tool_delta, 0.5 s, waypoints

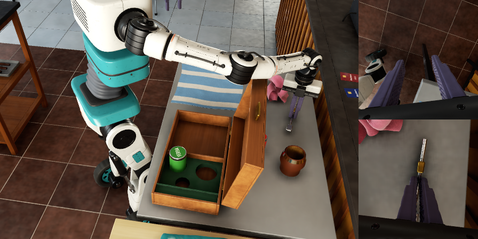R 451 948 1019, 1 100 0, 92 -1 -38, 6. L -24 795 1609, 0 100 0, 95 0 31, 50. Base. Camera 973, 0 69 72, 100 0 0

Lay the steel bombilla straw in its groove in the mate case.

R482395382501511544494 L500500499500500500500 B500500500
